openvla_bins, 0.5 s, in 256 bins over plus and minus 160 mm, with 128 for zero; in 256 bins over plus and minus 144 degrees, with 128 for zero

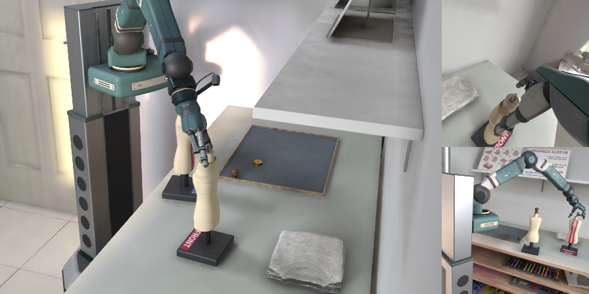R -34 16 1330, 34 87 35, -7 40 -92, 63, tips 15 -6 125, 15 100 125, 7 44 74. Base. Camera 861, 3 -91 -42

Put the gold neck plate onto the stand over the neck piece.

128 120 124 128 128 128 165 128 135 129 128 122 129 128 128 128 128 128 128
